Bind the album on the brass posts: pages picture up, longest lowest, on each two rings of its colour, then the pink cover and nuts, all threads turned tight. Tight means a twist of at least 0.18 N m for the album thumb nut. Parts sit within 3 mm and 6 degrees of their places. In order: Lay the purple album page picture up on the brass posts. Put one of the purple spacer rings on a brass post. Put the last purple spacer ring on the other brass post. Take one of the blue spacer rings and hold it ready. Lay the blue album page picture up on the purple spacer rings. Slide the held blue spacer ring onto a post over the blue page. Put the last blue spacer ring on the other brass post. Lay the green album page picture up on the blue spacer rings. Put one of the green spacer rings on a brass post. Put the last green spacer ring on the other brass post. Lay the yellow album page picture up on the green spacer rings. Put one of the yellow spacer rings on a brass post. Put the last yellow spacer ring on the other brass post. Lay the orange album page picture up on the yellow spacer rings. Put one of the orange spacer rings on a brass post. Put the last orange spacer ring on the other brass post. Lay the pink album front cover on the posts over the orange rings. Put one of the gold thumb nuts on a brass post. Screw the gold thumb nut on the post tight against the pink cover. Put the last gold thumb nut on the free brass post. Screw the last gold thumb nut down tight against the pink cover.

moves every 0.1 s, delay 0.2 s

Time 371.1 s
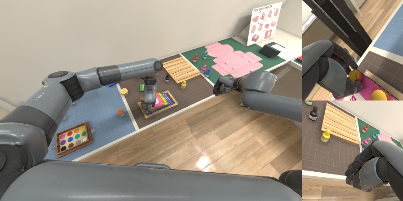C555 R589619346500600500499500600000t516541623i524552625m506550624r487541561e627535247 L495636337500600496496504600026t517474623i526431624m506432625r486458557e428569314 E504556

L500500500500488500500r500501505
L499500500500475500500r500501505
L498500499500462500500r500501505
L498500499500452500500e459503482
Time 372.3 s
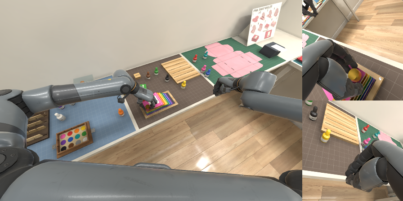C555 R589619346500600500499500600000t516541623i524552625m506550624r487541561e627535247 L493636338502600500400502495032t517477623i526429624m506429625r487460567e395569294 E504556

L502499498501453500500
L501500499501450500500
L501499500502448500500
L501499500502446500500
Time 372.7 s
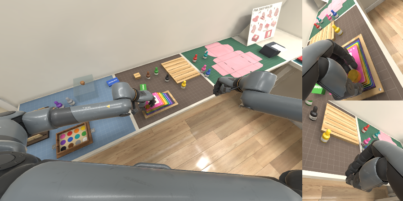C555 R589619346500600500499500600000t516541623i524552625m506550624r487541561e627535247 L494636337502600501425502434032t517477623i526429624m506429625r487460567e392581283 E504556

L501500500501448501500t500497500i500503500m500504500
L501501499501457501500t500491500i499509500m500510500
L501501499501469501500t500499500i500501500m500501500e533519500
L501500499500483501500t500494499i500502500m500502499r500500499
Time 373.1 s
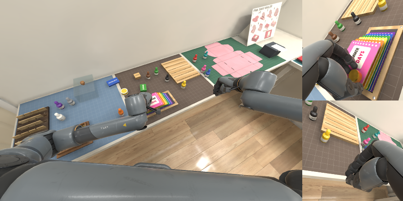C555 R589619346500600500499500600000t516541623i524552625m506550624r487541561e627535247 L494636337501600503491503400029t517476623i526431624m506431625r487460567e406601275 E504556

L500500500500495501500t500491498i500503499m500503498r500500497
Lt501487497i499506499m500506498
L499500500500505500500r500500497
L500500500500516500500i500506498m500506498r500500497
